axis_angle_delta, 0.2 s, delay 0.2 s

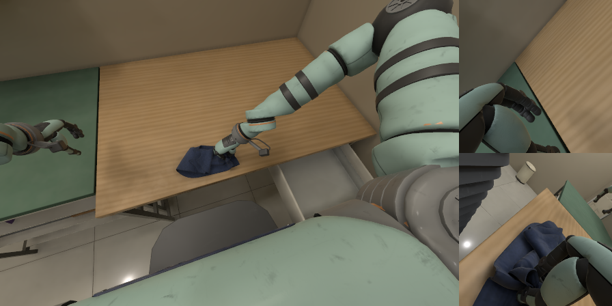R 351 -86 814, 0 5 -100, 5 100 5, 1, tips 13 23 104, 18 36 103, 3 36 104. L 463 312 912, 1 0 -100, -100 -1 -1, 44, tips 12 -11 104, 18 -68 105, 4 -68 105. Base. Head -17 56. Camera 135 -20 1322, 40 -17 -90, -29 -96 5

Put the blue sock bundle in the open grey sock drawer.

right position: 0.3 0.6 2.2; rotation: -0.05 0.08 -1.00 1.0; gripper: 0.0; thumb: 0.5 3.9 -1.9; index: -0.4 -2.1 -1.4; middle: 0.1 -1.0 -0.7
left position: 0.1 0.0 0.0; gripper: 4.4; thumb: 0.0 0.0 0.0; index: 0.0 0.0 0.0; middle: 0.0 0.0 0.0
base: 0.0 0.0 0.0
